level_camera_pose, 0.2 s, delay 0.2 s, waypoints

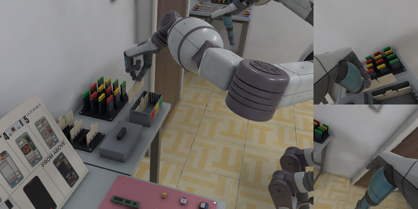R 297 498 1383, 0 100 0, -83 0 55, 119, tips 21 -14 152, 30 130 154, 6 130 155. L -58 548 1071, -8 100 1, 99 8 -13, 0, tips 22 -48 153, 25 -66 155, 9 -55 79. Base. Camera 738, 2 53 85, 100 -4 0
R574624596500600500417500555119t500500500i500500500m500500500 L486637518492600501599508487000t500500500i500500500m500500500 B500500500

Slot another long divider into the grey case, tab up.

L496643524493600501599507486000t501493498i501508497m500501500
